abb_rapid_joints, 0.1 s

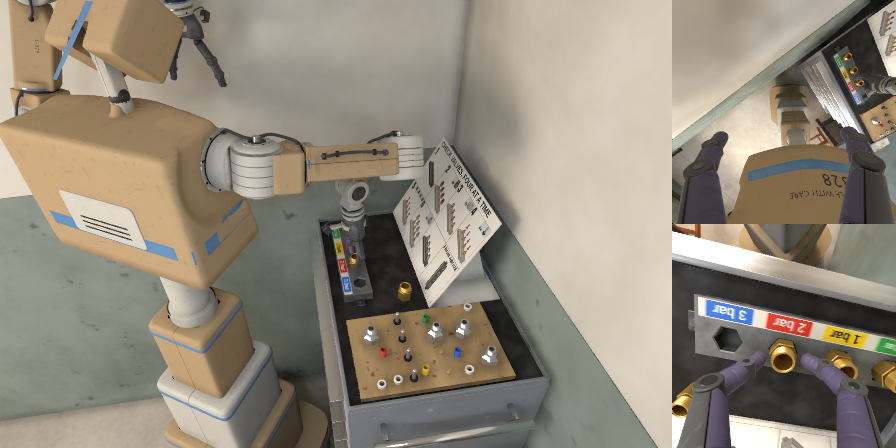R joints 78 49 -111 106 -63 -16 102, 316 -334 54, 0 0 -100, 74 67 0, 39, tips 0 -29 146, 0 27 146. L joints 167 -5 -127 87 -42 79 -79, 296 60 535, 0 0 -100, 0 -100 0, 126, tips 0 75 146, 0 -74 147. Torso joints 755. Base. Camera -552 -729 941, 69 36 -63, 42 -91 -6
T_ROB_R: MoveAbsJ [77.9,49.4,-111.2,106.0,-62.5,-15.8,102.4], vmax, fine, tool0;
T_ROB_R: g_MoveTo 39.4;
T_ROB_R: Set_thumb [0.0,-28.7,145.7];
T_ROB_R: Set_index [0.0,27.3,146.4];
T_ROB_L: MoveAbsJ [167.1,-4.6,-127.4,86.9,-41.9,78.7,-78.9], vmax, fine, tool0;
T_ROB_L: g_MoveTo 126.1;
T_ROB_L: Set_thumb [0.0,74.6,146.0];
T_ROB_L: Set_index [0.0,-74.1,146.5];
Set_torso [754.6];
Set_base [0.0,0.0,0.0];

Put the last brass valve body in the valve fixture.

T_ROB_R: MoveAbsJ [78.2,49.7,-111.1,106.5,-62.9,-15.8,102.6], vmax, fine, tool0;
T_ROB_R: g_MoveTo 42.7;
T_ROB_R: Set_thumb [0.0,-30.2,145.7];
T_ROB_R: Set_index [0.0,28.9,146.2];
